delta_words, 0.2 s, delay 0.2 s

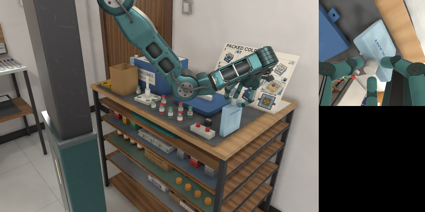R 299 416 910, -25 93 28, -35 19 -92, 35, tips 0 -26 153, 22 13 153, -22 13 153. Base. Camera 1438, 0 44 90, 100 0 0

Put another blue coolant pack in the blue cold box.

R down 5 tipaway 0 close 2t500503500i497499500m502499500 B500500500
